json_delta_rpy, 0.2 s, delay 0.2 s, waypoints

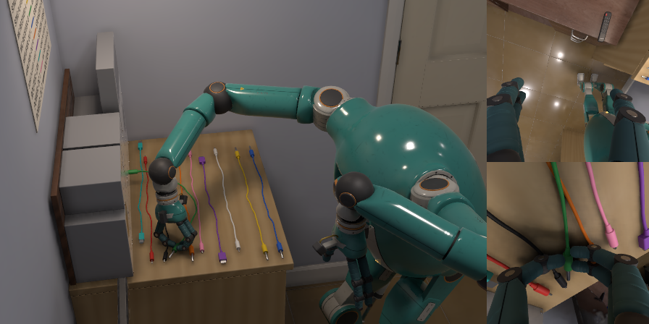R 571 -197 2, -2 26 -96, -68 70 21, 7, tips 0 -12 129, 12 11 130, -12 12 131. L 366 312 261, 0 0 -100, 0 -100 0, 126, tips 0 75 145, 12 -74 147, -12 -74 147. Base. Camera 980 1170 1305, -33 -74 -58, -91 42 -1

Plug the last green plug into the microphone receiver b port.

{"right": {"position": {"x": -10.6, "y": -19.9, "z": -6.9}, "rotation": {"roll": -0.6, "pitch": -0.1, "yaw": 0.4}, "grip": 0.00, "thumb": {"thumb_x": 0.0, "thumb_y": 3.9, "thumb_z": -3.2}, "index": {"index_x": 0.0, "index_y": -1.7, "index_z": -2.6}, "middle": {"middle_x": 0.0, "middle_y": -3.1, "middle_z": -3.2}}, "left": {"position": {"x": 0.7, "y": -1.4, "z": 1.0}, "rotation": {"roll": 0.1, "pitch": 0.1, "yaw": 0.0}}, "base": {"forward": 0.6, "left": 0.4, "turn_left": 0.0}}
